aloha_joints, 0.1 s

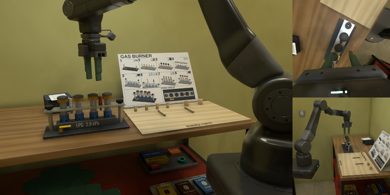R joints -60 42 59 0 78 106, 416 482 204, 0 0 -100, -72 -70 0, 49. Torso joints 435. Base. Camera -409 337 325, 97 -6 -24, -6 -100 -1
[-1.043, 0.732, 1.038, -0.003, 1.369, 1.846, 0.44, 0.435, 0.000, 0.000, 0.000]

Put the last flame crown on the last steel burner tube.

[-1.050, 0.630, 1.132, -0.002, 1.377, 1.852, 0.66, 0.435, 0.000, 0.000, 0.000]
